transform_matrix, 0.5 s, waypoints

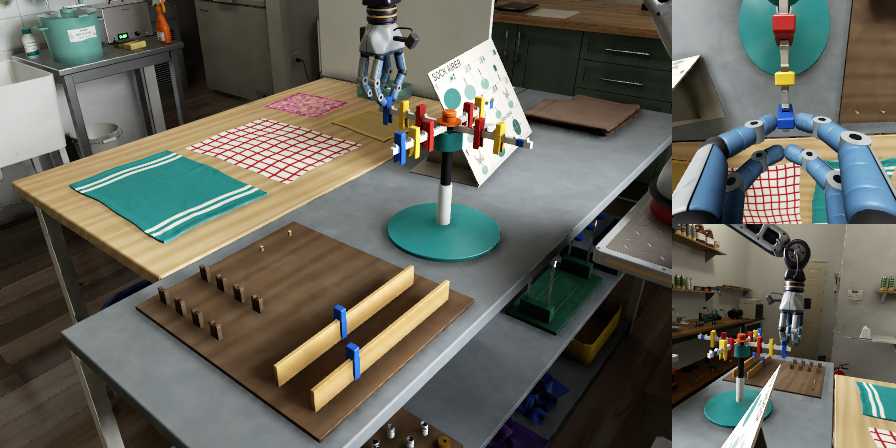R 826 131 1129, 0 -1 -100, 2 100 -1, 16, tips 18 -14 145, 18 18 146, -18 7 144, -18 -7 144. Base. Camera 80 1076 1499, 60 -63 -49, -74 -67 -4
matrix: -1.000 0.017 0.004 0.826 0.017 1.000 -0.006 0.131 -0.004 -0.006 -1.000 1.129; gripper: 0.016; thumb: 0.018 -0.014 0.145; index: 0.018 0.018 0.146; middle: -0.018 0.007 0.144; ring: -0.018 -0.007 0.144
base: 0.000 0.000 0.000

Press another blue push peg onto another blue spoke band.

matrix: -0.988 0.154 0.003 0.799 0.154 0.988 -0.006 0.175 -0.004 -0.005 -1.000 1.180; gripper: 0.042; thumb: 0.018 -0.027 0.147; index: 0.018 0.029 0.147; middle: -0.018 0.028 0.147; ring: -0.018 -0.027 0.146
